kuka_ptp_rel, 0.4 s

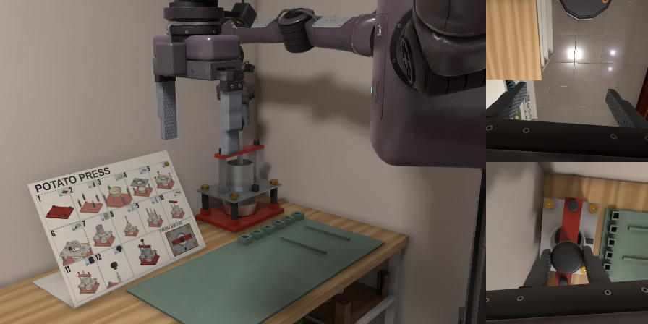R joints 97 49 -122 17 -84 13 -8, 474 -691 323, -9 -22 -97, -92 40 0, 42. L joints 167 51 -144 124 -81 40 -164, 377 278 483, 0 0 -100, -78 62 0, 110. Torso joints 933. Base. Camera 231 876 615, 14 -96 -26, -99 -14 -1

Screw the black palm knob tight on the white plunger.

R: PTP_REL {A1 0.41, A2 -2.02, A3 -16.20, A4 1.95, A5 3.67, A6 15.78, A7 10.22}
R: GRIP(57.2)
L: PTP_REL {A1 0.19, A2 0.30, A3 -0.50, A4 0.65, A5 0.52, A6 -0.43, A7 0.45}
SET_torso({t1 3.8})
